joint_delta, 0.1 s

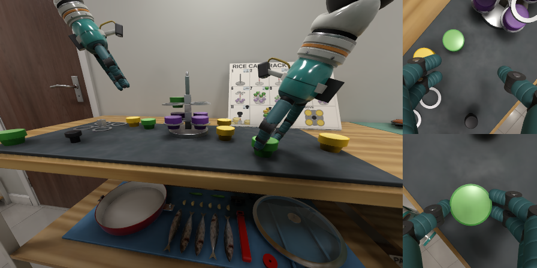R joints 136 81 -121 133 -98 44 -50, 440 -172 47, 28 23 -93, 65 -76 0, 44, tips 0 -31 145, 12 31 146, -12 30 147. L joints 120 65 -88 73 -59 70 -126, 636 176 165, 17 -39 -90, -92 -39 0, 69, tips 0 44 145, 12 -42 147, -12 -43 147. Torso joints 416. Camera 193 -10 141, 95 -10 -30, -11 -99 0

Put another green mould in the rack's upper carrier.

R516503513494536515480485t500509498i500493499m500492499 L486572500544488500516501t500500500i500500500m500500500
